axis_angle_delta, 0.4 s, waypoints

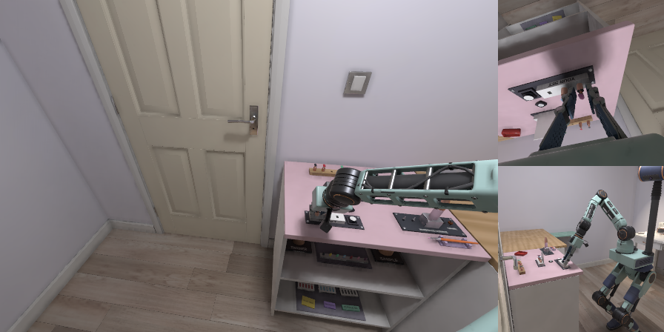R 517 -79 46, 53 -5 -85, 9 100 0, 25. Base. Camera 8 140 584, 82 5 -57, 6 -100 0

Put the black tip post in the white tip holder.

position: 2.5 -0.5 5.1; rotation: -0.87 0.29 -0.40 0.1
base: 0.0 0.0 0.0
